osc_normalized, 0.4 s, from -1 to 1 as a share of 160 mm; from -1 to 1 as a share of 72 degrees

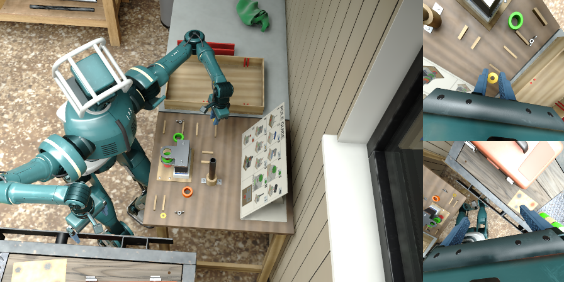R 341 -338 411, 0 0 -100, 0 -100 0, 110. L 280 384 152, -12 -7 -99, -88 47 7, 24. Base. Camera 980 -611 1871, -31 44 -84, 78 62 4

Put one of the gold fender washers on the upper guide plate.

[0.000, 0.000, 0.000, 0.000, 0.000, 0.000, -1.00, -0.231, -0.605, -0.004, -0.095, 0.049, -0.406, 0.79, 0.000, 0.000, 0.000]
